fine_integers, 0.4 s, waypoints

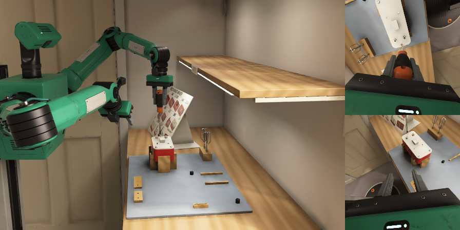R 420 -96 252, 20 74 -64, 96 -27 -1, 46. L 547 185 274, -1 0 -100, -93 38 1, 32. Base. Camera 594 -1499 577, 0 98 -21, 100 -1 -1
41968,-9574,25225,-19632,-14796,-9080,4636,54675,18494,27359,17459,-25973,-34,3233,0,0,0

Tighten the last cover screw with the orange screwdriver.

41948,-9652,25217,-19562,-14729,-9082,4636,54879,19093,26959,17411,-26016,-24,2274,-30,39,-2
